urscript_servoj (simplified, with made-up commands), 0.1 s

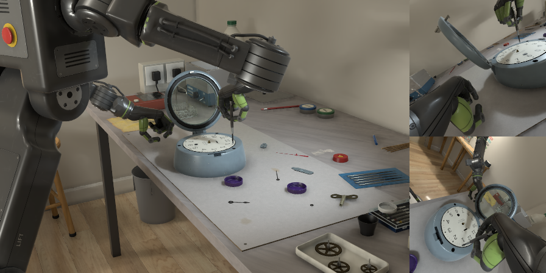R joints 47 58 -61 96 101 -55 -63, 452 -217 130, 10 7 -99, 14 99 8, 0, tips 18 35 106, 19 53 108, 7 44 66, -10 42 58, -21 41 53. L joints 49 40 -96 98 -13 -25 92, 449 45 26, 16 -34 -93, -83 47 -31, 3, tips 17 -34 107, 18 -60 107, 6 -43 74, -10 -40 66, -21 -39 59. Torso joints 472. Base. Camera -638 -989 554, 74 59 -33, 61 -79 -4
right: servoj([0.8133, 1.0132, -1.0583, 1.6751, 1.7646, -0.9624, -1.0933])
right: rq_move(255)
right: set_thumb([0.018, 0.035, 0.106])
right: set_index([0.019, 0.053, 0.108])
right: set_middle([0.007, 0.044, 0.066])
right: set_ring([-0.010, 0.042, 0.058])
right: set_little([-0.021, 0.041, 0.053])
left: servoj([0.8561, 0.7042, -1.6826, 1.7180, -0.2343, -0.4392, 1.6140])
left: rq_move(248)
left: set_thumb([0.017, -0.034, 0.107])
left: set_index([0.018, -0.060, 0.107])
left: set_middle([0.006, -0.043, 0.074])
left: set_ring([-0.010, -0.040, 0.066])
left: set_little([-0.021, -0.039, 0.059])
set_torso([0.472])
set_base([0.000, 0.000, 0.0000])

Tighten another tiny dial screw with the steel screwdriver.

right: servoj([0.7539, 1.1225, -1.0696, 1.8249, 1.5938, -0.7662, -0.7503])
right: set_thumb([0.019, 0.039, 0.105])
right: set_index([0.019, 0.049, 0.106])
right: set_ring([-0.010, 0.042, 0.059])
left: servoj([0.8559, 0.7035, -1.6826, 1.7169, -0.2342, -0.4389, 1.6140])
left: rq_move(247)
left: set_middle([0.006, -0.043, 0.073])
